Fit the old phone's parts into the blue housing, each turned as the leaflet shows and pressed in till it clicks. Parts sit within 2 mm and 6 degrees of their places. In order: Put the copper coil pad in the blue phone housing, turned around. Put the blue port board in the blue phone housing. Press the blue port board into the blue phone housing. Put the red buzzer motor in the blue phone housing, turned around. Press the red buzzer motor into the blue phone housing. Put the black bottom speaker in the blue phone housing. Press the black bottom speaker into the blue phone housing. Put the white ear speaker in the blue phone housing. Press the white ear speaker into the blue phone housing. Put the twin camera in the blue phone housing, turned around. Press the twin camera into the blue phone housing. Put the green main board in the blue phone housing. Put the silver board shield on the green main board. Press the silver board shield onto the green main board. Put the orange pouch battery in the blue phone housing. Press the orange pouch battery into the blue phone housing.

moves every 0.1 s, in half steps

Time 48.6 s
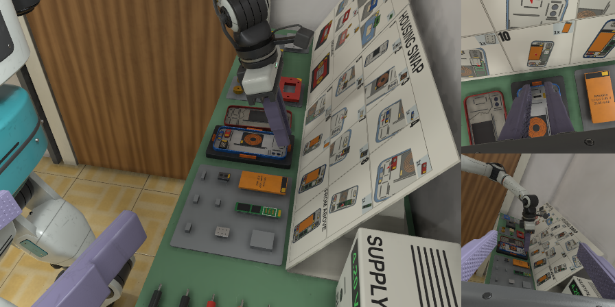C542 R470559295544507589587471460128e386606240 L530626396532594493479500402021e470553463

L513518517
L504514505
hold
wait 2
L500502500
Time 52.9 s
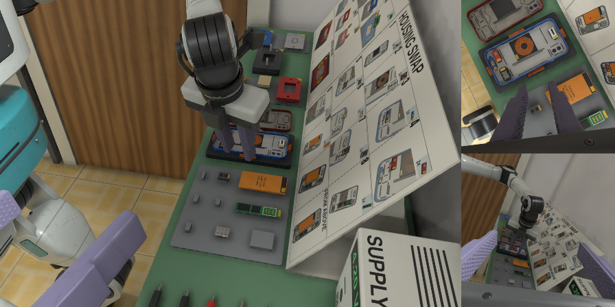C542 R470559295544507589587471460128e386606240 L506622380516595529587500452033e482549435

L473504486500464500500
L475506487500466500500
L478510486500472500500
L486516492500482500500
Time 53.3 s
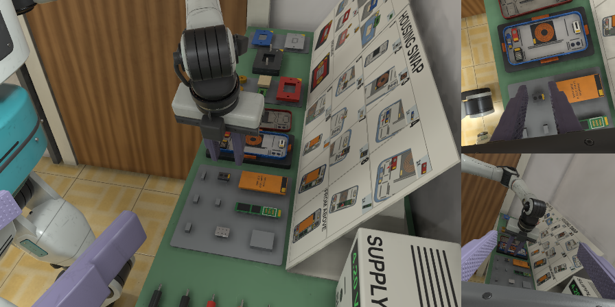C542 R470559295544507589587471460128e386606240 L501623377508594532597500475033e483550430

L493520496499492502500
L498516499
hold
hold
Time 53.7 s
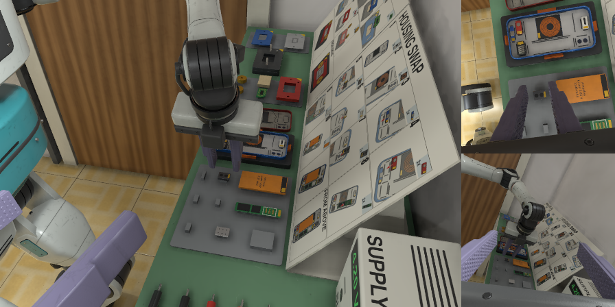C542 R470559295544507589587471460128e386606240 L500626377506595532598501478033e483551429

hold
L500508500
L500516500
L500518500
L500516500
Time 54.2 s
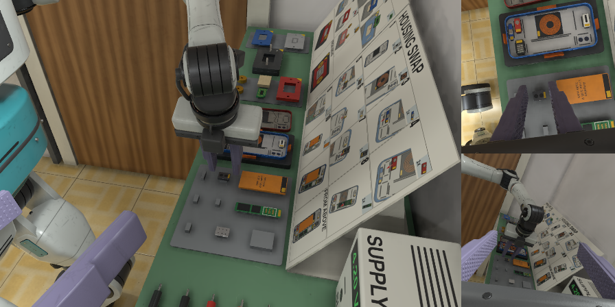C542 R470559295544507589587471460128e386606240 L500629377507595532598500478033e483553429

L500512500
L500506500
hold
L500500500500498500485
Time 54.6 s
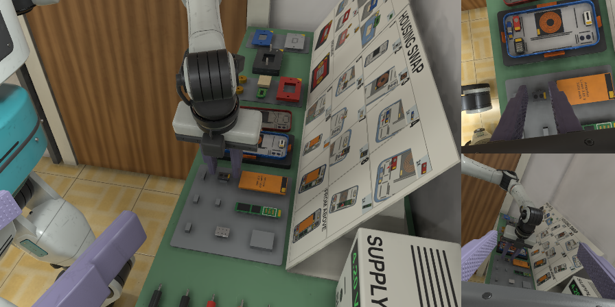C542 R470559295544507589587471460128e386606240 L500630377507595532598501478033e483554429

hold
hold
hold
hold
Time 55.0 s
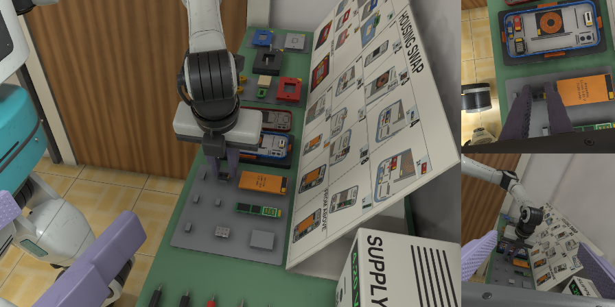C542 R470559295544507589587471460128e386606240 L500630377506595532598501479021e483554429

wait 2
L500496500
L500490500
L500482500
L500480500
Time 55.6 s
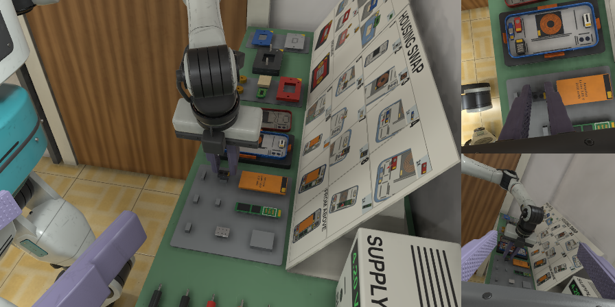C542 R470559295544507589587471460128e386606240 L500628377506595532598500479021e483553429

L500488500
hold
L500500500
hold
L500500500500502500500
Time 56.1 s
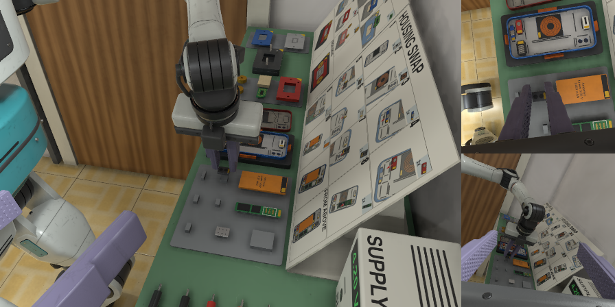C542 R470559295544507589587471460128e386606240 L500627377506595532598501479021e483552429

L502496501500508500500
L506494501500514500500
L510492504498524499500
L513494506500532500500
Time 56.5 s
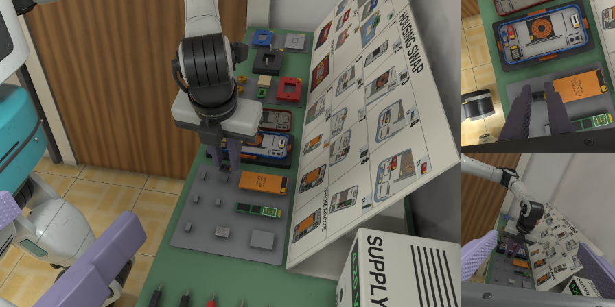C542 R470559295544507589587471460128e386606240 L501625377510595531595500469021e483551430

L515494507500536500500
L516496505500538500500
L514498504500538500500
L513498506501538498500
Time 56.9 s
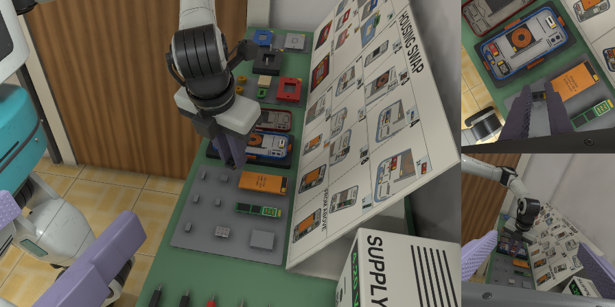C542 R470559295544507589587471460128e386606240 L504625379519595526580500440021e482550434

L513498506500538500500
L514498504500538500500
L516498505500538500500
L514498504500540500500
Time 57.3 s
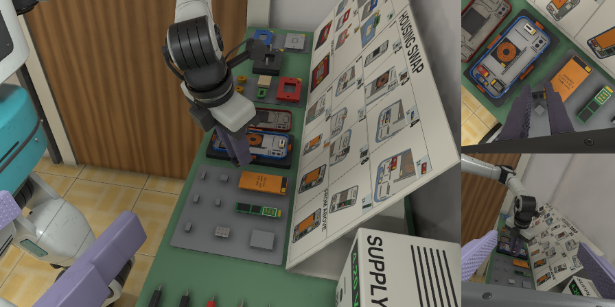C542 R470559295544507589587471460128e386606240 L508624380526595520560500420021e481549439

L514498504498540499500e491494527
L512498503500538500500e491494527
L512498503500538500500e489496529
L511500505500538500500
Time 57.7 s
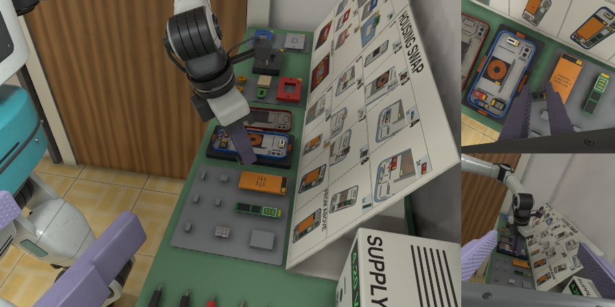C542 R470559295544507589587471460128e386606240 L510624380531595511533500406021e479548445

L511500505500538500500
L512500503500538500500
L512500503500538500500
L512498503500538500500
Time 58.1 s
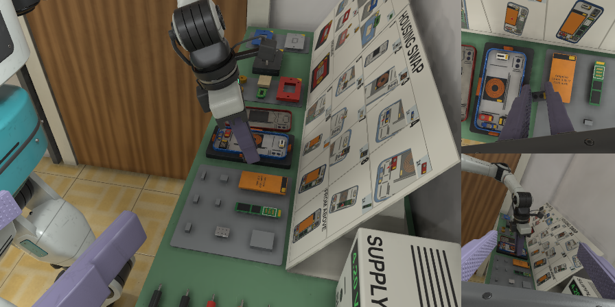C542 R470559295544507589587471460128e386606240 L513624381533595502505500400021e476549452

L512498503499538502500
L510500504499540502500
L510502504500540500500
L510500504498538499500
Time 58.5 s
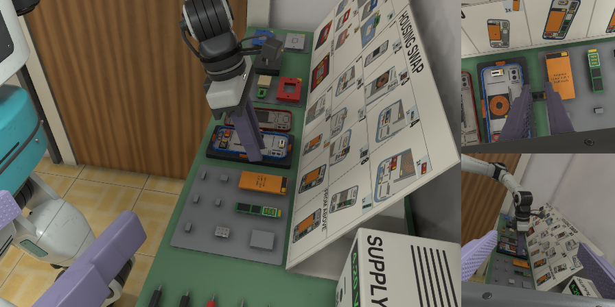C542 R470559295544507589587471460128e386606240 L515624382531595492475500403021e473550458

L510500504498538499500
L510500504500538500500e487498520
L510500504500538500500
L511500505500538500500
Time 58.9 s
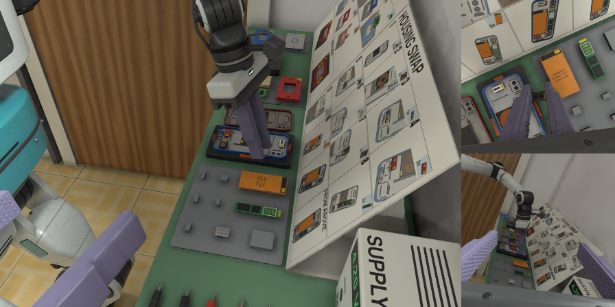C542 R470559295544507589587471460128e386606240 L517623382528595484452500412021e471551462

L510502504500540500500
L510500504500540500500
L508500502500538500500
L509500505500538500500
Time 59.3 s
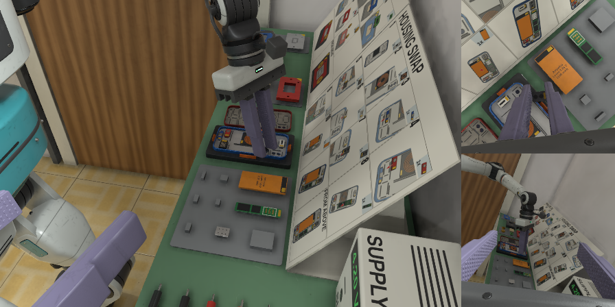C542 R470559295544507589587471460128e386606240 L519624383522595476426500433021e469553465

L509502505500538500500
L509502505500540500500
L507502504500540500500
L506502506500538500500
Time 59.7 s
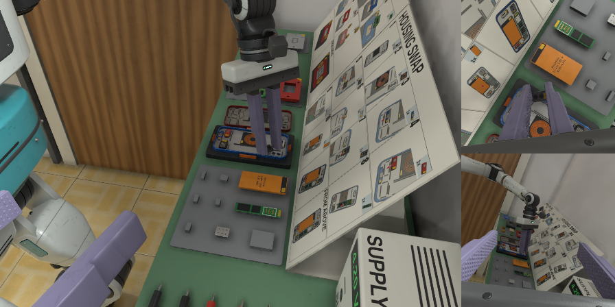C542 R470559295544507589587471460128e386606240 L521624384515595471411500454021e469554466

L507502507501538498500
L509500505501538498500
L509502505500540500500
L507504507500540500500
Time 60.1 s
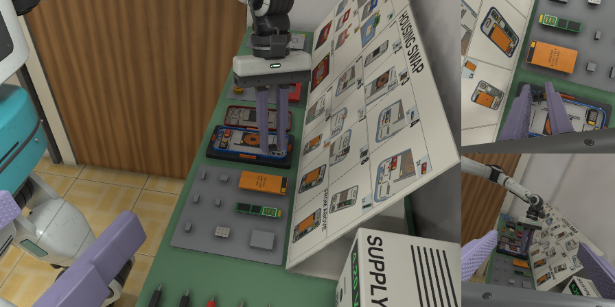C542 R470559295544507589587471460128e386606240 L523625386505595468401500485021e470556464

L507504507500538500500e508498486
L506504506500538500500
L509504505500536500500
L506506506500530500500
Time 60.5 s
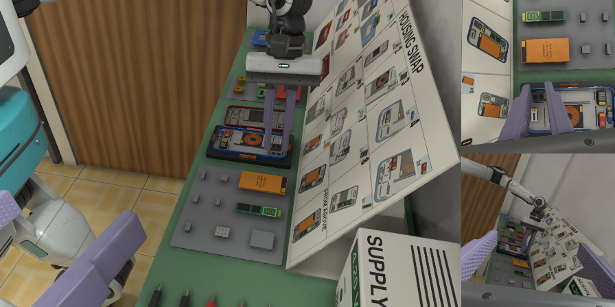C542 R470559295544507589587471460128e386606240 L524625387496595468401500513021e472557461

L504512505501520498500
L502516501501512498500
hold
hold
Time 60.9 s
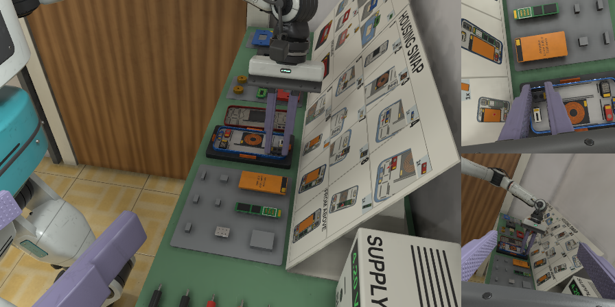C542 R470559295544507589587471460128e386606240 L525628388494595469402500521021e473558459

hold
L501502503
L501504503
L500506500
L500504500500502500515
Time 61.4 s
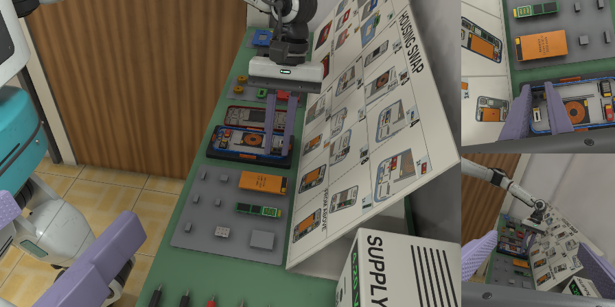C542 R470559295544507589587471460128e386606240 L525629388494595469402500520021e473558459

L500502500500502500504
hold
L500496500
L503492499
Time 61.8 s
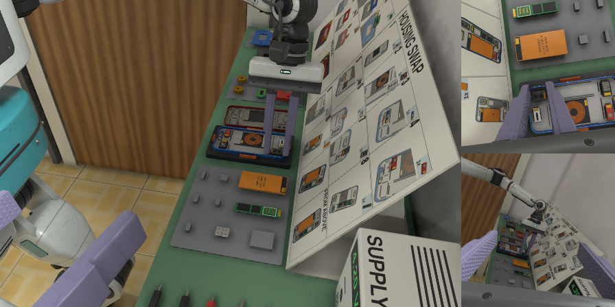C542 R470559295544507589587471460128e386606240 L525628388493595469402500521025e473558459

L512492496
L521498492
L518504494
L508508498
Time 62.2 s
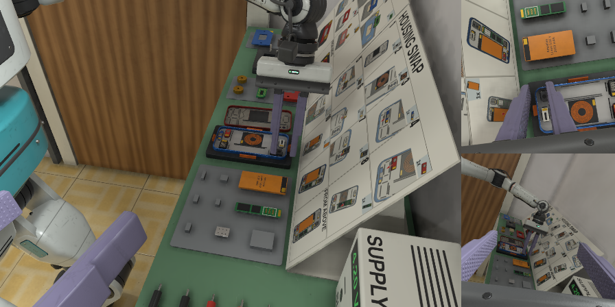C542 R470559295544507589587471460128e386606240 L528628387493595469402500521025e475558456

L503510499
L503512499
L500510500
hold
hold
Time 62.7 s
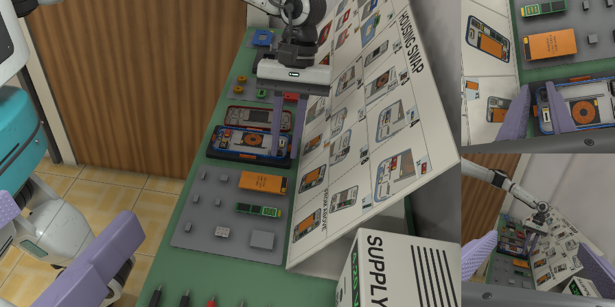C542 R470559295544507589587471460128e386606240 L528629387493595468402500521025e475559456

L500492500
L497476493500500500526
L483464466
L466464440
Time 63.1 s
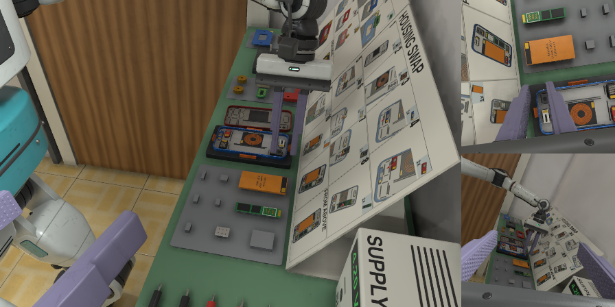C542 R470559295544507589587471460128e386606240 L527625384493595468402500521025e475557455

L458476423
L454486418
L452494414499500502500
L452500414e516488458
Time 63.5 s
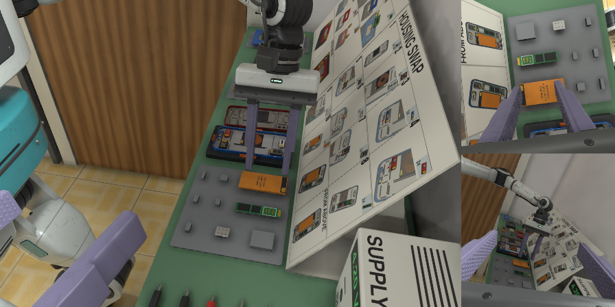C542 R470559295544507589587471460128e386606240 L517621366493595469402500521051e478555449

L458508423497500501500
L465514439
L479522466
L494524487
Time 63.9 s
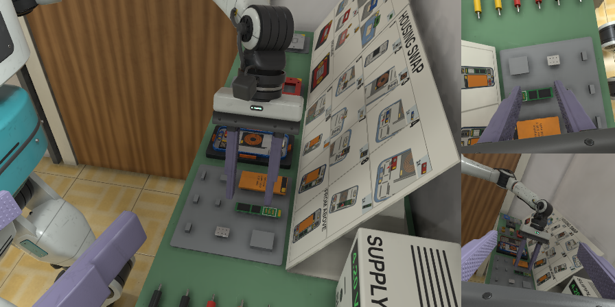C542 R470559295544507589587471460128e386606240 L510624353493594468402500521051e481555442

L500516500
hold
L500500500
hold
L500502500
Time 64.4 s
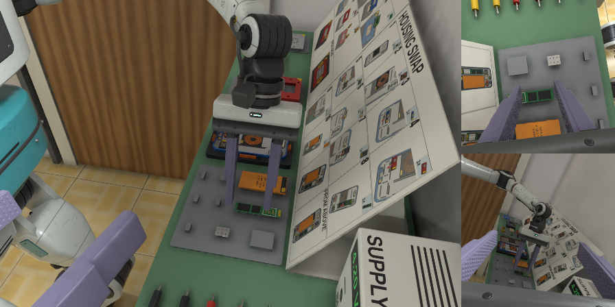C542 R470559295544507589587471460128e386606240 L509626353493594468402500521051e481556442

L500510500
L502518501
L502520501
L500516500
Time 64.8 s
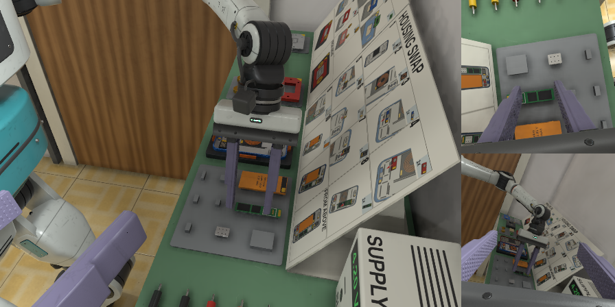C542 R470559295544507589587471460128e386606240 L510629353493594467402500521051e481558442

L500512500
L500506500
L500502500
L500500500500500500485
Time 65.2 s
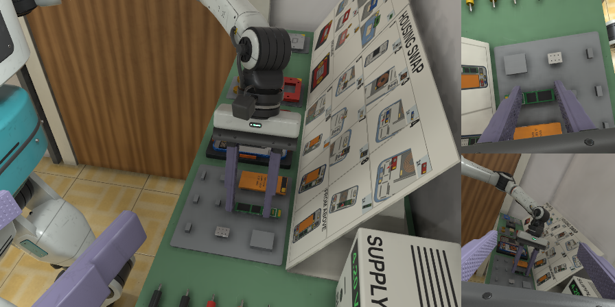C542 R470559295544507589587471460128e386606240 L510631353493594468402500521051e481558442

hold
hold
hold
hold
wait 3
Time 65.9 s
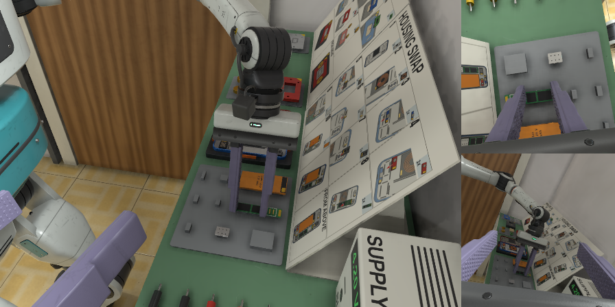C542 R470559295544507589587471460128e386606240 L510631353493594468402500521039e481558442

L500488504
L499476513
L498470538
L494476567
